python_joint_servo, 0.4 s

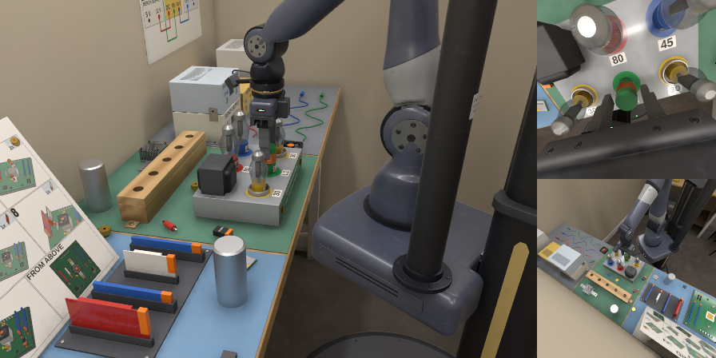R joints -18 15 115 0 50 -15, 349 96 110, 0 0 -100, 54 -84 0, 45. Torso joints 461. Base. Camera -297 705 517, 64 -60 -48, -69 -72 -2
arm.servo_j([-0.318, 0.265, 2.010, 0.000, 0.865, -0.258])
arm.gripper.move(0.045)
torso.move(0.461)
base.move(0.000, 0.000, 0.000)

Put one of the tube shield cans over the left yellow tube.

arm.servo_j([-0.396, 0.116, 1.935, 0.000, 1.089, -0.180])
arm.gripper.move(0.066)
